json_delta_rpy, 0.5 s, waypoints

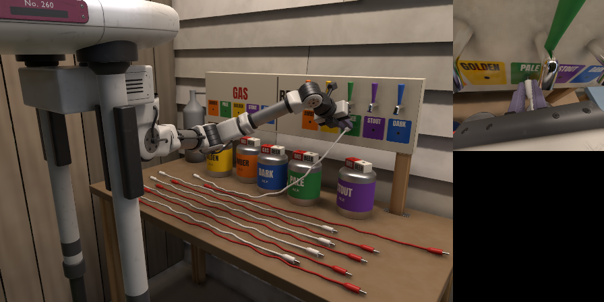R 945 -230 293, 82 -20 -54, 2 -93 37, 15. Base. Camera -216 -724 539, 71 65 -27, 67 -74 -1

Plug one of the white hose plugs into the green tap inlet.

{"arm": {"position": {"x": 19.2, "y": 0.0, "z": -1.1}, "rotation": {"roll": -0.4, "pitch": -1.7, "yaw": 0.3}, "grip": 0.00}, "base": {"forward": 0.0, "left": -0.1, "turn_left": 0.0}}
